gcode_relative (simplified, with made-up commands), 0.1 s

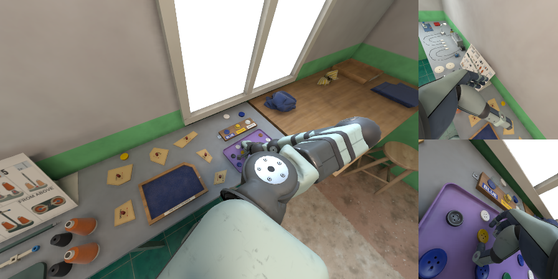R 213 -501 11, 0 0 -100, 72 -69 0, 25, tips 14 13 91, 13 65 91, 5 37 62, -8 34 55. L 467 124 626, 48 -68 -56, -56 -73 40, 81, tips 13 10 103, 18 -89 104, 3 -89 105, -11 -90 102. Base. Head -50 54. Camera 98 -57 707, 38 -45 -81, -77 -64 0

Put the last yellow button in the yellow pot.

T1 G91 G1 X0.1 Y0.1 Z-1.8 A0.0 B0.0 C0.0 S18.7
T2 G91 G1 X0.4 Y-0.4 Z-0.1
